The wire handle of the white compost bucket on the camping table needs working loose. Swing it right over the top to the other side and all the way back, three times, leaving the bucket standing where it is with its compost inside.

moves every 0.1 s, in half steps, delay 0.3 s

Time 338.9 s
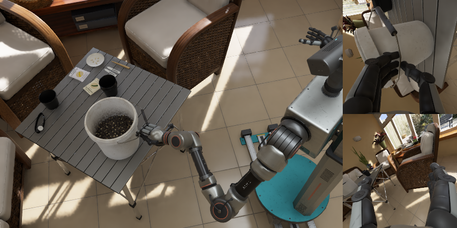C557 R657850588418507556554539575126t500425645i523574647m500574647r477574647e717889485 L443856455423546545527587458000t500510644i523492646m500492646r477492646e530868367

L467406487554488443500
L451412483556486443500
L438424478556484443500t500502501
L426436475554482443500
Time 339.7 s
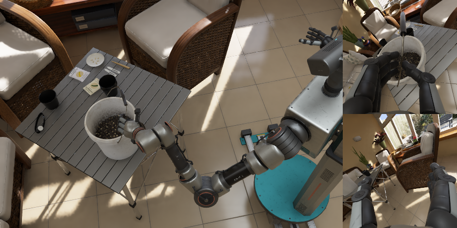C557 R657850588418507556554539575126t500425645i523574647m500574647r477574647e717889485 L424820449453546575587537532005t500512645i523490646m500490646r477490646e509852382

L407524469545466446500t500499500
L410542471541464448500
L418558474537462449500
L428570477533460449500
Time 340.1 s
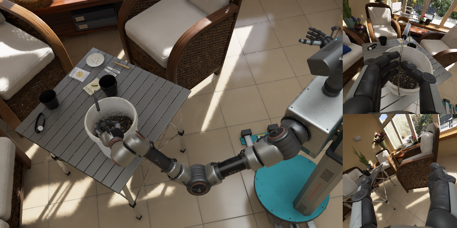C557 R657850588418507556554539575126t500425645i523574647m500574647r477574647e717889485 L403819442454536581582481554004t500512645i523490646m500490646r477490646e503844392

L441582482529460447500
L455592488523460446500
L471598491517462445500
L488600495511464445500
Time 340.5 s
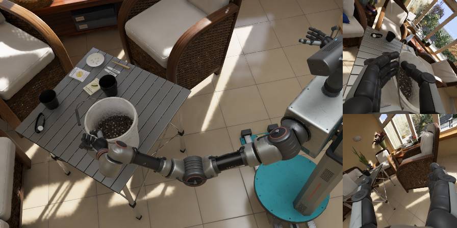C557 R657850588418507556554539575126t500425645i523574647m500574647r477574647e717889485 L387833437447534577548437561004t500511645i523490646m500490646r477490646e500840398

L502594500507468448500m500501500
L512580505504474454500
L517564508502480462500m500502501
L520550506499484470500
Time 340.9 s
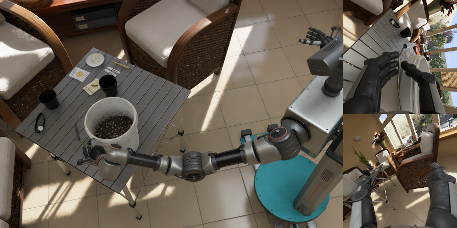C557 R657850588418507556554539575126t500425645i523574647m500574647r477574647e717889485 L384854436445548568502419559004t500511645i523490646m500489646r477490646e500842403

L518534506500490478500
L512520505499494486500
L506510503499498492500
Lm500501499
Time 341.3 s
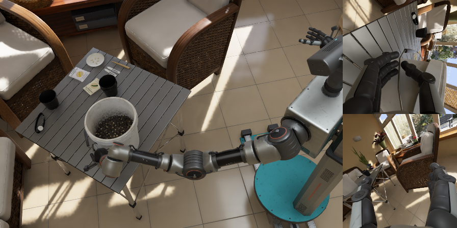C557 R657850588418507556554539575126t500425645i523574647m500574647r477574647e717889485 L389867437450561562474421556003t500511645i523490646m500490647r477490646e502845406

hold
hold
L496494498500502504500
L492486497499504510500
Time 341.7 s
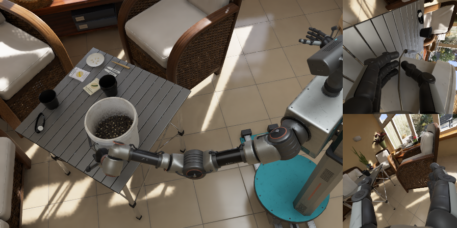C557 R657850588418507556554539575126t500425645i523574647m500574647r477574647e717889485 L389868437452562562472422556003t500511645i523490646m500491647r477490646e502845406

L486474495498506518500
L481460492499510526500
L481444492497516536500m500500499
L483428492494522546500
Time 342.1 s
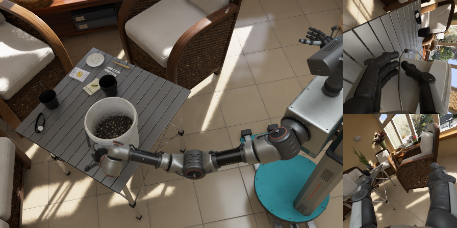C557 R657850588418507556554539575126t500425645i523574647m500574647r477574647e717889485 L387864437449559563479421558003t500511645i523490646m500491647r477490646e501844406

L492410495491530553500e497488474
L506400501486534557500e495488469
L525400506480536558500
L541404512476540558500
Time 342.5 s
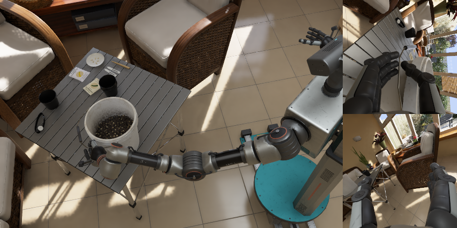C557 R657850588418507556554539575126t500425645i523574647m500574647r477574647e717890485 L384848436443544570516423562004t500511645i523490646m500490646r477490646e500841402

L558416520470540557500m500501500
L572426523464540557500
L586444528458540556500
L593460531454538556500
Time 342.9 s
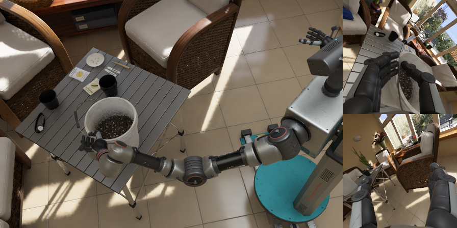C557 R657850588418507556554539575126t500425645i523574647m500574647r477574647e717889485 L392827438447533578563454562004t500511645i523490646m500490646r477490646e501842396

L599482534450534557500
L603502534446532557500
L601522534444530557500
L593540533444526559500
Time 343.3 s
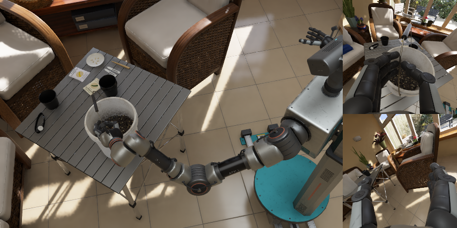C557 R657850588418507556554539575126t500425645i523574647m500574647r477574647e717889485 L413817445453540579587509548003t500511645i523490646m500491646r477490646e506848387

L583560530442522561500
L576578527442520561500
L560590520442518559500
L543598514440516557500
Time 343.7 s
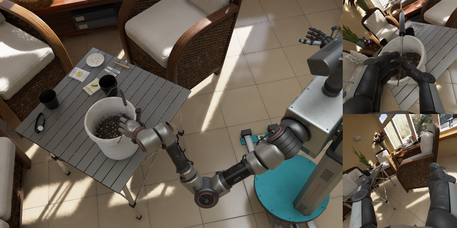C557 R657850588418507556554539575126t500425645i523574647m500574647r477574647e717889485 L434826452446550568576563515003t500511645i523490646m500491646r477490646e515857376

L523604510440512555500
L508606505443508553500
L492596499449504547500
L480582496456498540500
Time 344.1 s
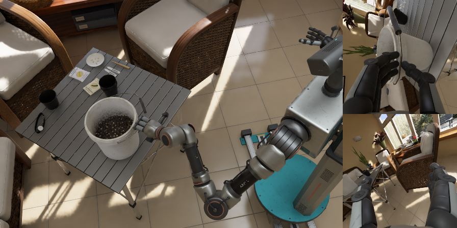C557 R657850588418507556554539575126t500425645i523574647m500574647r477574647e717889485 L443847455430550552541587472003t500512645i523490646m500491646r477490646e526864367

L475564494465496533500
L476546494473496526500
L484530494482496516500
L490516497491496509500
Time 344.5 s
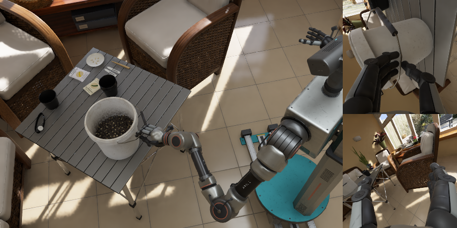C557 R657850588418507556554539575126t500425645i523574647m500574647r477574647e717889485 L439865454416541536514580442003t500512645i523490646m500491646r477490646e532871367

L498500500500498502500
L506490501507502495500
L516474504515504485500
L522460506524504478500
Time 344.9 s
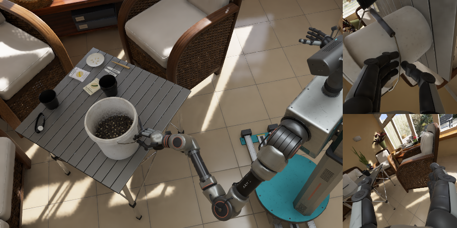C557 R657850588418507556554539575126t500425645i523574647m500574647r477574647e717889485 L437869453412537531509576435003t500511645i523490646m500491646r477490646e534873369

L524442506533504471500
L522426506542502462500
L514408503549498454500
L500396498555496447500
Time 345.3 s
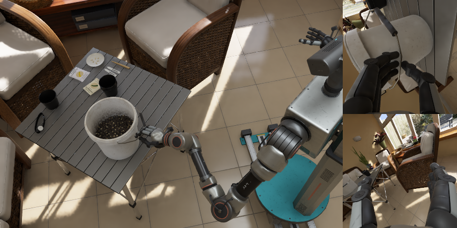C557 R657850588418507556554539575126t500425645i523574647m500574647r477574647e717889485 L441861455420543541520584450003t500512645i523490646m500491646r477490646e531870366

L483394492558492443500
L463400486558488441500
L446410481558484439500
L430420477558482439500
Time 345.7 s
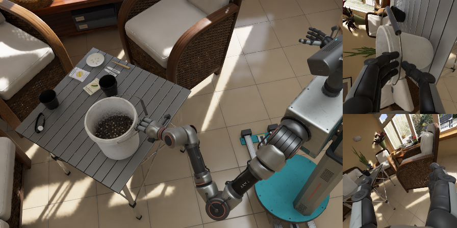C557 R657850588418507556554539575126t500425645i523574647m500574647r477574647e717889485 L442839455436551558554583487003t500512645i523490646m500491646r477490646e522863370

L418436472558480439500
L409454467558478439500
L403474467556474441500
L399494466554470441500
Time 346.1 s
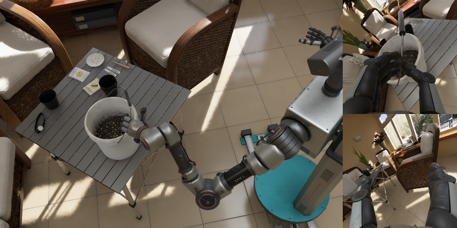C557 R657850588418507556554539575126t500425645i523574647m500574647r477574647e717889485 L427821450451548573585546527003t500512645i523490646m500491646r477490646e511853380

L399518466550466443500
L403536469546464444500
L410556471542460444500
L420572474538458443500
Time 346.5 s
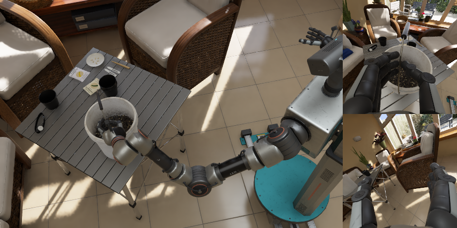C557 R657850588418507556554539575126t500425645i523574647m500574647r477574647e717889485 L405819443455536581584487553003t500512645i523490646m500491646r477490646e503845391

L436586480532456443500
L449598483524456442500
L469606491518460443500
L486606497514462443500
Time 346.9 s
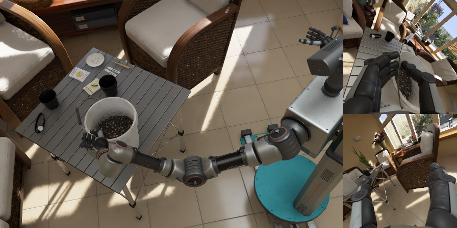C557 R657850588418507556554539575126t500425645i523574647m500574647r477574647e717889485 L387836437446535576543434561003t500512645i523490646m500490646r477490646e500840398

L502598500507466446500
L514584503503472452500
L521566508502480460500m500500501
L521548508501486470500
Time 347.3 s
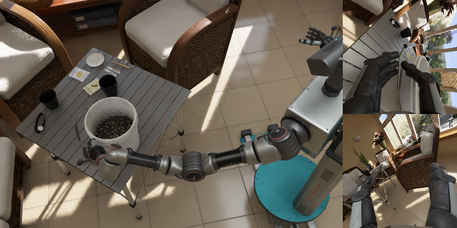C557 R657850588418507556554539575126t500425645i523574647m500574647r477574647e717889485 L384855436445549568501419559003t500512645i523490646m500490646r477490646e500842403

L516532506498490480500
L510518503497496488500
L504506500499498494500m500501499
hold
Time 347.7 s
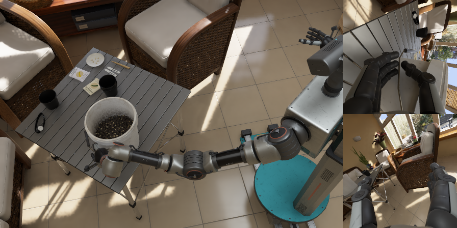C557 R657850588418507556554539575126t500425645i523574647m500574647r477574647e717889485 L388867437450561562474421556004t500512645i523490646m500490648r477490646e502845406

hold
L496494500500502504500
L492486497501504510500
L486474495500508518500
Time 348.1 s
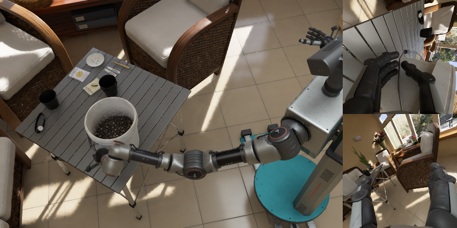C557 R657850588418507556554539575126t500425645i523574647m500574647r477574647e717889485 L389868437451562561471423556004t500512645i523490646m500490647r477490646e502845406

L481462492498512526500m500501499
L481444492497516536500
L482428494496522546500
L492410495491528551500
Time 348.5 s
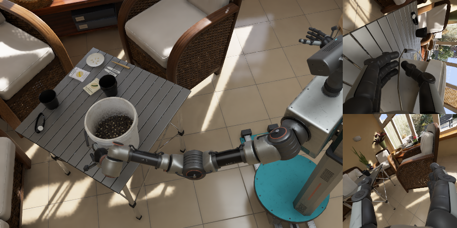C557 R657850588418507556554539575126t500425645i523574647m500574647r477574647e717889485 L385860436447555565489420559004t500512645i523490646m500490647r477490646e501843405

L506398499484534557500
L525400506480538558500e501498468
L541404512476540558500m500502500
L558416520470540557500m500501500
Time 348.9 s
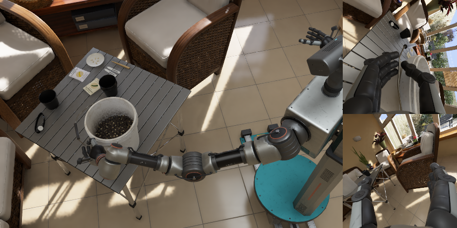C557 R657850588418507556554539575126t500425645i523574647m500574647r477574647e717889485 L384842436443540572529428563004t500512645i523490646m500490646r477490646e500840401

L572428523464540557500
L586444528458540556500
L595460531454538556500
L599482534450534557500
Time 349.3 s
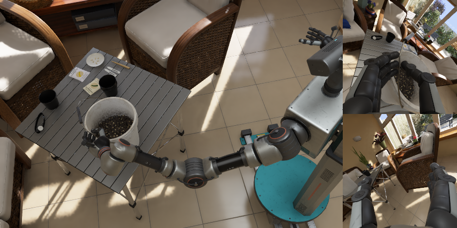C557 R657850588418507556554539575126t500425645i523574647m500574647r477574647e718890486 L397823440450534580572466560003t500512645i523490646m500490646r477490646e502843394

L601502534446532559500
L599522536444530559500
L595542533444526559500
L585560530444522559500
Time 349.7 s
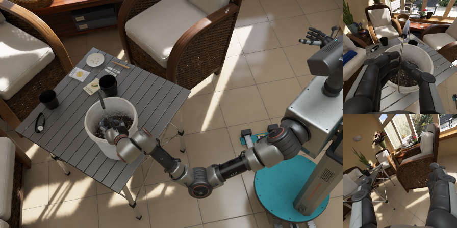C557 R657850588418507556554539575126t500425645i523574647m500574647r477574647e718890486 L418818447452543577588524541003t500512645i523490646m500490646r477490646e507850385

L576576527442520559500
L560590520440518559500
L543600516440516559500
L523606510442512555500
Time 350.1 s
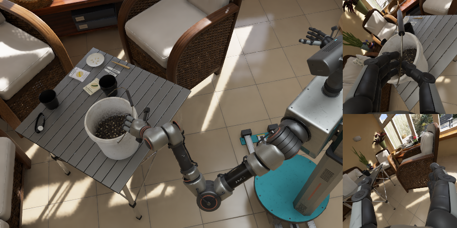C557 R657850588418507556554539575126t500425645i523574647m500574647r477574647e718890486 L438830453442550564569572505003t500512645i523490646m500490646r477490646e517859373

L508606505443508553500
L492596499447504547500
L480580494456498540500
L477562492465496533500
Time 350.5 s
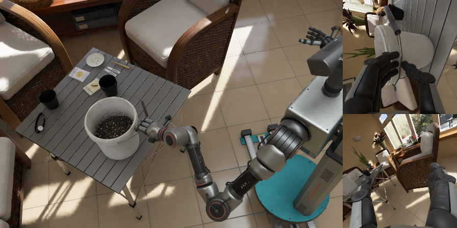C557 R657850588418507556554539575126t500425645i523574647m500574647r477574647e718890486 L443853455426548547531587462003t500512645i523490646m500491646r477490646e528866366

L476548494473496526500
L482530496482496516500
L490516497491496509500
L500500500500498502500
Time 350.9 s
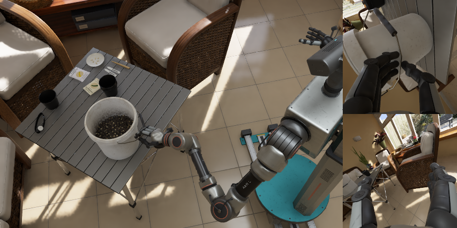C557 R657850588418507556554539575126t500425645i523574647m500574647r477574647e718890486 L438867454414539534511578438003t500512645i523490646m500491646r477490646e533872368

L508490501507502495500
L514474503515504485500
L520460506524504478500
L524440506533504469500
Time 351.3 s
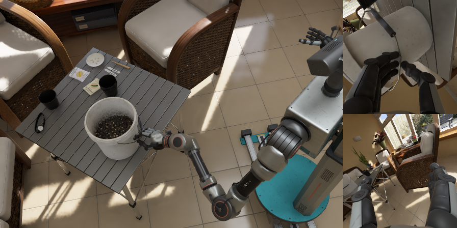C557 R657850588418507556554539575126t500425645i523574647m500574647r477574647e718890486 L438868453414538533511578438003t500512645i523490646m500491646r477490646e533873368

L524426506542502462500
L514410503549498454500
L500398498555496449500
L483394492558492443500
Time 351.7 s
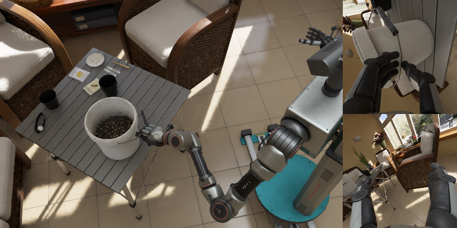C557 R657850588418507556554539575126t500425645i523574647m500574647r477574647e718890486 L443856455423546545527586457003t500512645i523490646m500491646r477490646e530868366

L463398486558488441500
L445408483560484439500
L430422477558482437500
L418438472558480439500
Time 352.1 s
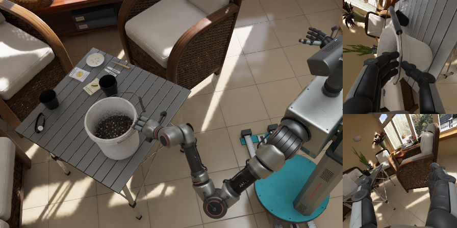C557 R657850588418507556554539575126t500425645i523574647m500574647r477574647e718890486 L439833454440551562563577497003t500512645i523490646m500491646r477490646e519861372

L409452467558478441500
L403474467556474441500
L399494464552470441500
L399518466550466443500
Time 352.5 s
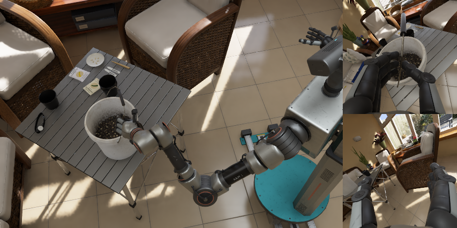C557 R657850588418507556554539575126t500425645i523574647m500574647r477574647e718890486 L422819448453544577588532535003t500512645i523490646m500491646r477490646e508851383

L403536469548464444500
L410556471542460444500
L420572474536458443500
L436586480530458443500
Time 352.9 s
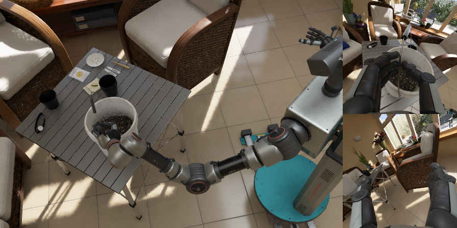C557 R657850588418507556554539575126t500425645i523574647m500574647r477574647e718890486 L398822440452533581575466557003t500512645i523490646m500491646r477490646e502843393

L451598485526458442500
L469606491519458444500
L484606494512460443500
L502598502507466446500
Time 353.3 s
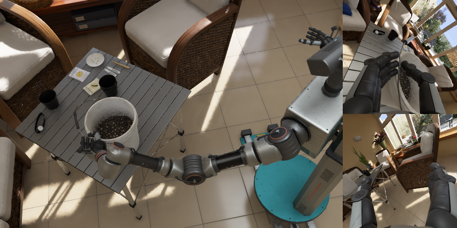C557 R657850588418507556554539575126t500425645i523574647m500574647r477574647e718890486 L386838436446536576538430561003t500512645i523490646m500490646r477490646e500839400

L516584506505472452500
L520566506502480460500m500499500
L520548506499486470500
L516532506498492480500
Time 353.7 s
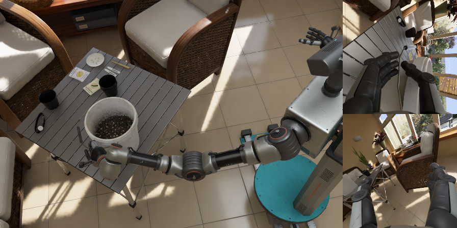C557 R657850588418507556554539575126t500425645i523574647m500574647r477574647e718890486 L385859436446553566491419558003t500512645i523490646m500490646r477490646e501843404

L512518505499496488500m500501500
L506506503501498494500
L502502500
hold
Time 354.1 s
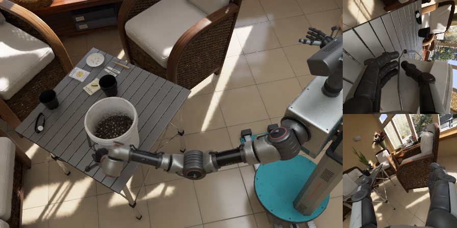C557 R657850588418507556554539575126t500425645i523574647m500574647r477574647e718890486 L389867437451562562473422556005t500512645i523490646m500489647r477490646e502845406

Lm500502500
hold
L496494498500502504500
L490486497499504510500
L486474495498506518500m500502499
L482462494498510526500
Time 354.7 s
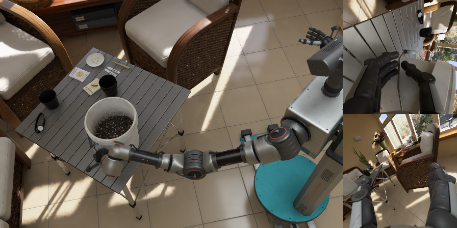C557 R657850588418507556554539575126t500425645i523574647m500574647r477574647e718890486 L389867437451562562472422556004t500512645i523490646m500490647r477490646e502845406

L481444492497518536500
L481426492494522544500
L492410495491528551500
L506402501486534557500
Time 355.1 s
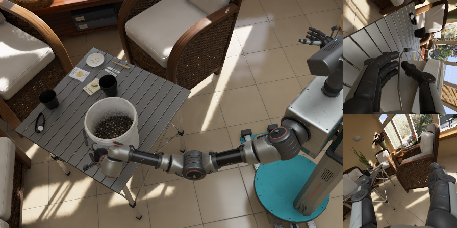C557 R657850588418507556554539575126t500425645i523574647m500574647r477574647e718890486 L385860436446554564489420559003t500512645i523490646m500490647r477490646e501843404

L524402506480536558500e503498468
L539406512476538558500
L557418518471540555500
L570428523467540555500
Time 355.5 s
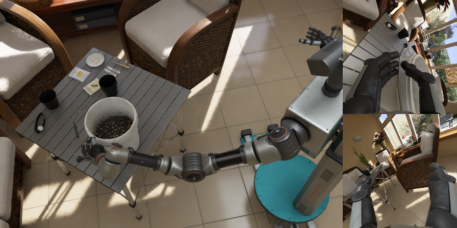C557 R657850588418507556554539575126t500425645i523574647m500574647r477574647e717889485 L386837436444537574541434564003t500512645i523490646m500491647r477490646e500841399

L582444528461538554500m500500499
L590458529457536554500m500499500
L597478531452534556500
L599496534448532557500
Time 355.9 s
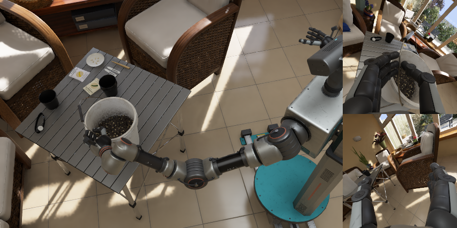C557 R657850588418507556554539575126t500425645i523574647m500574647r477574647e717889485 L398822440450534580575471559003t500512645i523490646m500491646r477490646e503844392

L597518533446530557500
L595536533446526557500
L585554530444524557500
L576570527442522557500
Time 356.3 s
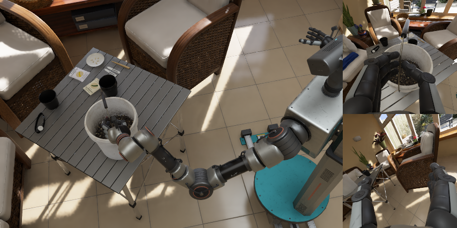C557 R657850588418507556554539575126t500425645i523574647m500574647r477574647e717889485 L420818447452544576588528539003t500512645i523490646m500490646r477490646e509852382

L562584522442518557500
L549594517444516557500
L531598511444512555500
L516598506447508551500
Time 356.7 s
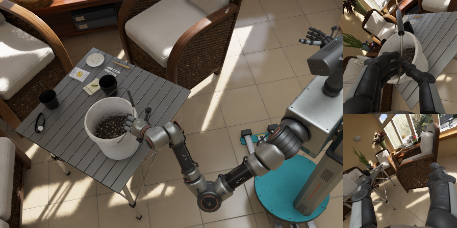C557 R657850588418507556554539575126t500425645i523574647m500574647r477574647e717889485 L438831454442551564567574502004t500512645i523490646m500490646r477490646e519860371

L500588502452506544500
L488578499458502538500
L482566496465498533500
L480554494471496527500
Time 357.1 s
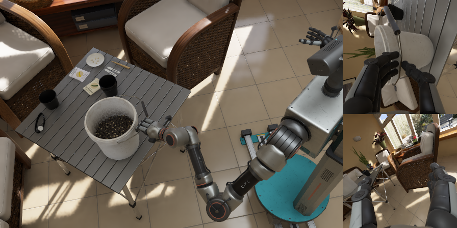C557 R657850588418507556554539575126t500425645i523574647m500574647r477574647e717889485 L443855455425547546529586459004t500512645i523490646m500490646r477490646e529866366

L480540494478496522500
L482530496482496516500
L488520497489496511500
L492510497493498507500
